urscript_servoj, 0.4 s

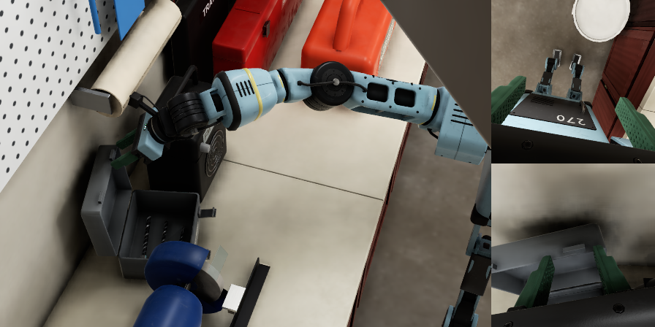R joints -20 116 3 34 -79 49 -141, 367 -943 256, 19 -73 -65, -97 -24 0, 49. L joints 139 9 -72 91 -53 109 -86, 300 -12 369, 0 0 -100, 0 -100 0, 110. Torso joints 489. Camera 1367 -293 1533, -62 -22 -75, -33 94 -1
servoj([-0.3464, 2.0306, 0.0549, 0.5864, -1.3776, 0.8601, -2.4547]) # right
rq_move(142) # right
servoj([2.4322, 0.1517, -1.2623, 1.5821, -0.9217, 1.9000, -1.5005]) # left
rq_move(0) # left
set_torso([0.489])

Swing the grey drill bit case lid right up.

servoj([0.0597, 2.0857, -0.2586, 0.9584, -1.5395, 0.8977, -2.2154]) # right
rq_move(117) # right
